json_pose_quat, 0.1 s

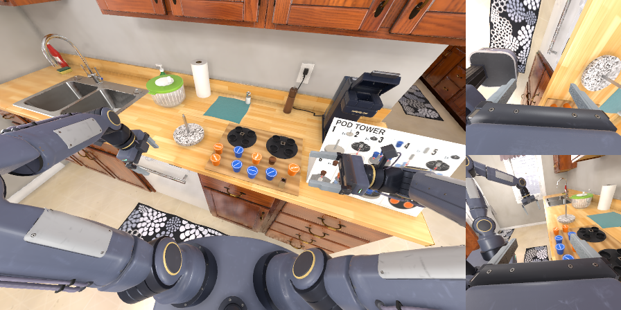R 332 -217 1163, 26 95 -18, 96 -28 -7, 110. L 400 361 1062, 20 -13 -97, 98 0 20, 110. Base. Camera 48 6 1549, 63 5 -77, 8 -100 0
{"right": {"position": [0.332, -0.217, 1.163], "rotation": [0.406, -0.628, -0.442, -0.495], "gripper": 0.110}, "left": {"position": [0.400, 0.361, 1.062], "rotation": [0.115, 0.706, 0.698, 0.025], "gripper": 0.110}, "base": [0.000, 0.000, 0.000]}

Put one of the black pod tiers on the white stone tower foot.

{"left": {"position": [0.464, 0.348, 1.041], "rotation": [0.056, 0.842, 0.525, 0.115]}}
